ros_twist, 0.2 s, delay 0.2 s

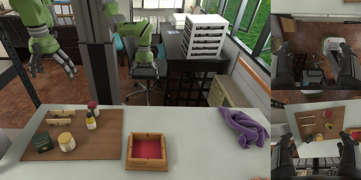R 633 44 306, 0 0 -100, 3 100 0, 126, tips 18 -74 147, 18 73 147, -18 73 147, -18 -73 147. L 363 384 128, 0 0 -100, 0 -100 0, 126, tips 18 74 147, 18 -74 147, -18 -74 147, -18 74 147. Base. Camera 1167 394 645, -79 -6 -61, -6 100 -2

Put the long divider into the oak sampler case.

right_twist: {linear: {x: -0.022, y: -0.032, z: -0.109}, angular: {x: -0.01, y: 0.00, z: -0.69}}
right_gripper: {position: 0.100}
right_thumb: {thumb_x: 0.000, thumb_y: 0.016, thumb_z: 0.001}
right_index: {index_x: 0.000, index_y: -0.031, index_z: 0.002}
right_middle: {middle_x: 0.000, middle_y: -0.031, middle_z: 0.002}
right_ring: {ring_x: 0.000, ring_y: 0.031, ring_z: 0.002}
left_twist: {linear: {x: 0.002, y: 0.003, z: -0.002}, angular: {x: 0.00, y: 0.00, z: 0.00}}
left_gripper: {position: 0.126}
left_thumb: {thumb_x: 0.000, thumb_y: 0.000, thumb_z: 0.000}
left_index: {index_x: 0.000, index_y: 0.000, index_z: 0.000}
left_middle: {middle_x: 0.000, middle_y: 0.000, middle_z: 0.000}
left_ring: {ring_x: 0.000, ring_y: 0.000, ring_z: 0.000}
cmd_vel: {linear: {x: 0.000, y: 0.000}, angular: {z: 0.00}}
